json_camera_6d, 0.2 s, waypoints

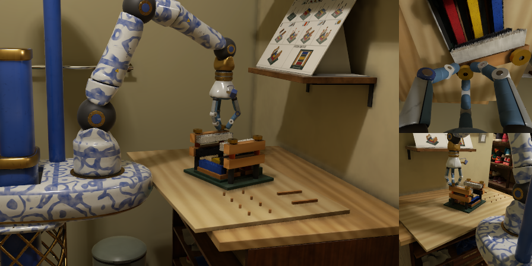R 76 -28 1575, -3 98 19, -98 -7 19, 25, tips 0 -21 146, 18 8 147, -19 12 147. Base. Camera 445, 3 -98 -20
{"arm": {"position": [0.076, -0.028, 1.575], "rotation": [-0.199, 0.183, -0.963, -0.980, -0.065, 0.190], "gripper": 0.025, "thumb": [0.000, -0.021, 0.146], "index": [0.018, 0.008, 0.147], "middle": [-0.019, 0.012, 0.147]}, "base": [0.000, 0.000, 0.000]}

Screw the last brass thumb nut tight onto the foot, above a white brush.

{"arm": {"position": [0.076, -0.028, 1.576], "rotation": [-0.662, 0.126, -0.738, -0.749, -0.150, 0.646], "gripper": 0.008, "thumb": [0.000, -0.009, 0.141], "index": [0.002, 0.001, 0.138], "middle": [-0.003, 0.002, 0.139]}, "base": [0.000, 0.000, 0.000]}
